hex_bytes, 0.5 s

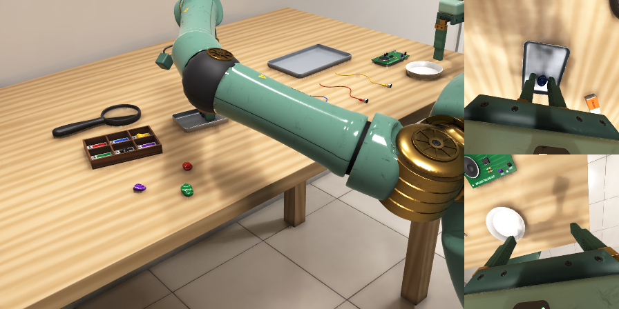R 505 471 1270, 0 100 0, 82 0 57, 110. L -74 503 1051, 1 100 1, -38 -1 92, 25. Camera 522, -2 50 87, 100 4 0

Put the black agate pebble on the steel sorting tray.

8008008008008008000008027FD760800800800C6E
